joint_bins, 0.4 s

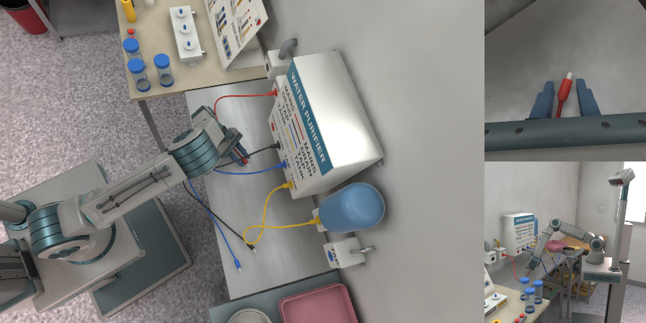R joints 9 67 37 99 78 -83 153, 621 -5 17, 34 -75 -57, -92 -40 -1, 30. Torso joints 537. Base. Camera 336 -258 1033, 26 23 -94, 84 -53 10

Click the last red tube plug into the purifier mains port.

129 128 128 129 127 129 129 0 128 128 128 128
